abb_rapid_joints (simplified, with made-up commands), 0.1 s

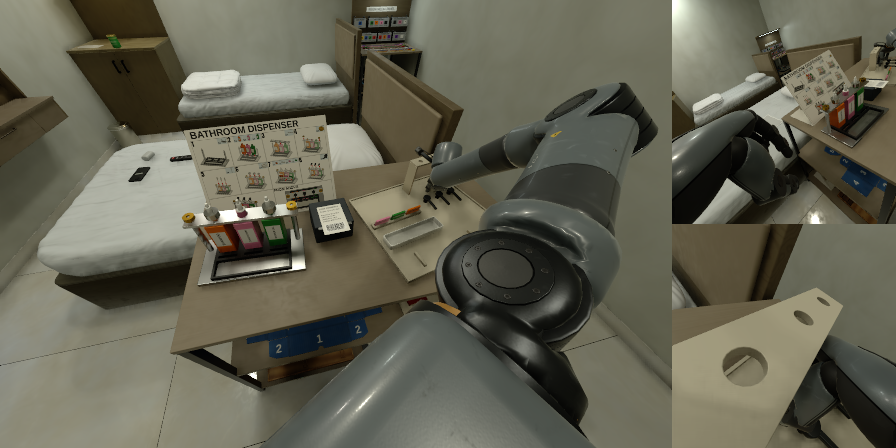R joints 74 102 -127 84 59 -33 123, 422 -760 25, 18 1 -98, 0 -100 -1, 18, tips 17 22 123, 26 70 125, 6 44 75, -13 40 67. L joints 62 74 -33 70 121 -86 -28, 617 355 304, -16 -30 -94, -68 72 -12, 12, tips 17 -26 124, 25 -67 125, 6 -44 75, -13 -40 66. Torso joints 612. Base. Head -38 48. Camera 112 -48 565, 53 -41 -74, -62 -79 0
T_ROB_R: MoveAbsJ [74.4,101.5,-127.1,84.2,58.7,-33.5,122.8], v10, fine, tool0;
T_ROB_R: g_MoveTo 18.1;
T_ROB_R: Set_thumb [16.8,22.3,123.5];
T_ROB_R: Set_index [25.6,69.9,125.0];
T_ROB_R: Set_middle [5.6,43.9,74.9];
T_ROB_R: Set_ring [-13.1,40.2,67.0];
T_ROB_L: MoveAbsJ [61.9,74.4,-33.4,69.5,121.4,-86.1,-27.9], v10, fine, tool0;
T_ROB_L: g_MoveTo 12.3;
T_ROB_L: Set_thumb [16.6,-26.4,123.6];
T_ROB_L: Set_index [25.3,-66.5,125.2];
T_ROB_L: Set_middle [5.6,-43.9,74.7];
T_ROB_L: Set_ring [-13.1,-40.0,66.3];
Set_torso [611.7];
Set_base [0.0,0.0,0.0];
Set_head [-38.0,48.0];

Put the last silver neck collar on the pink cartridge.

T_ROB_R: g_MoveTo 0.3;
T_ROB_R: Set_thumb [19.2,45.2,117.0];
T_ROB_R: Set_index [24.1,48.7,117.5];
T_ROB_R: Set_middle [5.6,43.9,71.9];
T_ROB_R: Set_ring [-13.1,40.2,64.5];
T_ROB_L: Set_thumb [17.4,-26.3,123.6];
T_ROB_L: Set_index [25.6,-65.7,125.2];
T_ROB_L: Set_middle [5.6,-43.4,74.9];
T_ROB_L: Set_ring [-13.2,-40.0,66.1];
Set_base [-0.1,0.0,0.0];
